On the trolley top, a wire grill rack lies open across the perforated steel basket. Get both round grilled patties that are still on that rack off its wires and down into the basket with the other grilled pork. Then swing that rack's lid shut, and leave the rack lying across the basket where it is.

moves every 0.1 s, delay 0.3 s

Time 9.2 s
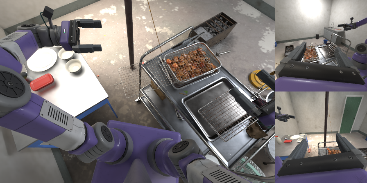C566 R584593299452507587585482549094e552556219 L467593347599507508507512401094e428561275

hold
R502500507499501500500
R505501517497502500500
R508504530493503499500
R511508542490505499492
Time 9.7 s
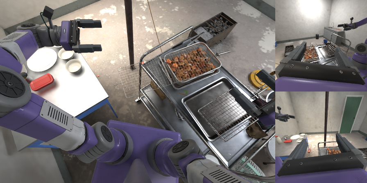C566 R584593299452507587586482549094e552556219 L467593347599507508507512401094e428561275

R511512549488506499500
R510517551487507498483
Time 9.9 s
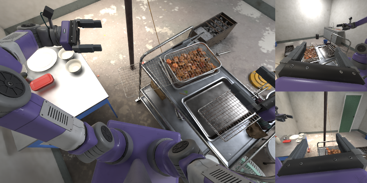C566 R586594304453510588586484548094e553556220 L467593347599507508507512401094e428561275

R507522550487507498500
R504527548487508498481
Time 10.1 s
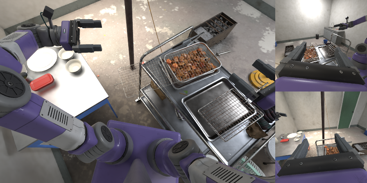C566 R588596314457518588588487546086e556556222 L467593347599507508507512401094e428561275

R501532545487508498500
R498536542486508498482
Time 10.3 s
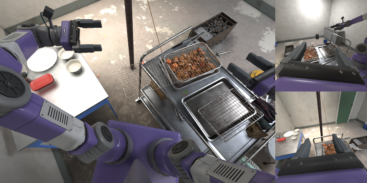C566 R590600325461527588590490543069e560556226 L467593347599507508507512401094e428561275

R496539539486508498500
R493542535486508498483
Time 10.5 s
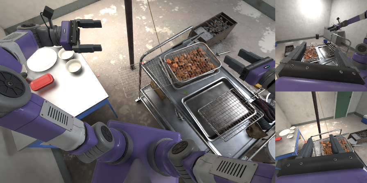C566 R591606335466536587592493539053e564556230 L467593347599507508507512401094e428561275

R491546530486507498500
R489548526486507498485
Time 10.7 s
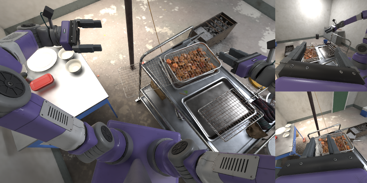C566 R590614344471545584594495535037e569557235 L467593347599507508507512401094e428561275

R488550521486508498500
R486551518487508498500
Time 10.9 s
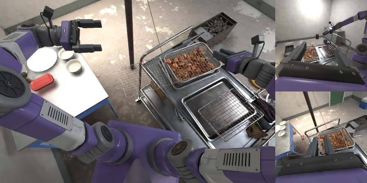C566 R588623351476554581595498530022e574558240 L467593347599507508507512401094e428561275

R485552514487507498500
R484552510487506498500
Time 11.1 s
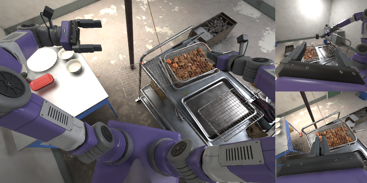C566 R586633356480562576597499526006e579560247 L467593347599507508507512401094e428561275

R483552507487506498500
R483553504488507498500
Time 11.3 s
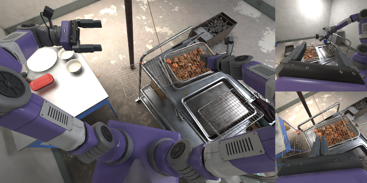C566 R583644360485569571598501520006e582563254 L467593347599507508507512401094e428561275

R483552502488507498504
R482551500489506498504
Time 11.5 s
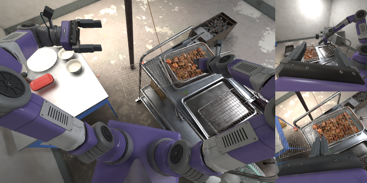C566 R579655362489576564599501516006e582565263 L467593347599507508507512401094e428561275

R484543499491505498504
R488533498493504499504
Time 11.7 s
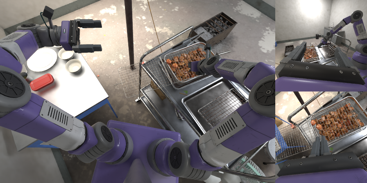C566 R576667363493581558599501511006e578567272 L467593347599507508507512401094e428561275

R493519499496502500497
hold
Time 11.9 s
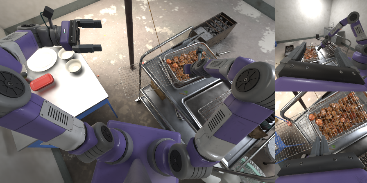C566 R572678363496586551600500507009e572569282 L467593347599507508507512401094e428561275

hold
R500500500500500500504
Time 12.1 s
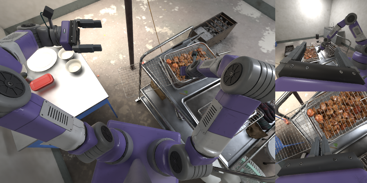C566 R570684362498588547600500504010e568572288 L467593347599507508507512401094e428561275

hold
hold
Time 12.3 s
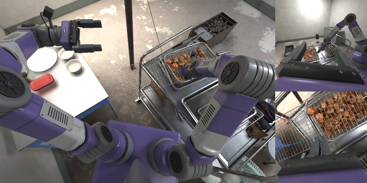C566 R569684363498588547600500504010e567573290 L467593347599507508507512401094e428561275

hold
hold
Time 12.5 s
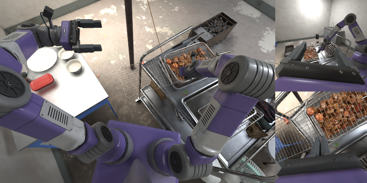C566 R569684363498588547600500504004e567573290 L467593347599507508507512401094e428561275

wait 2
R499508500
R499518501
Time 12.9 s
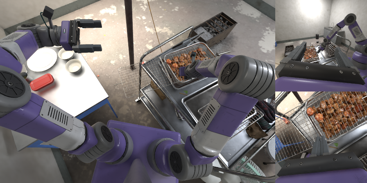C566 R569684363498588547600500504004e567573290 L467593347599507508507512401094e428561275

R498527502
R498531503
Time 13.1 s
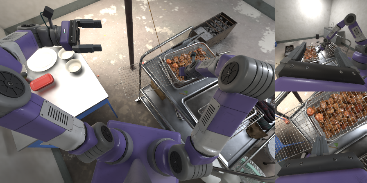C566 R569685363498588547600500504004e567573290 L467593347599507508507512401094e428561275

R498534502
R500532500
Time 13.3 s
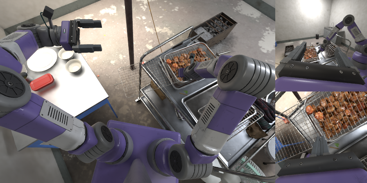C566 R569689363498588547600500504004e568575292 L467593347599507508507512401094e428561275

R507523491500499500500
R514512481
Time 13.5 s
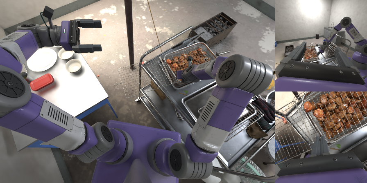C566 R568697363498588547600500504004e571580295 L467593347599507508507512401094e428561275

R519504475e522499486
R521503471e522498484
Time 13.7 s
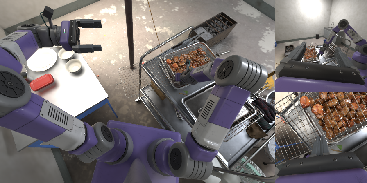C566 R569703363498588547600500505004e573585299 L467593347599507508507512401094e428561275

R522503471
R521503472
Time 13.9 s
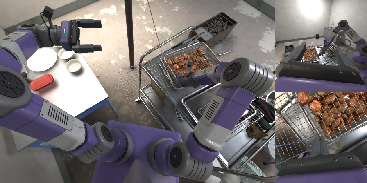C566 R572704359498588547600500505003e578586297 L467593347599507508507512401094e428561275

R518503475
R514503480
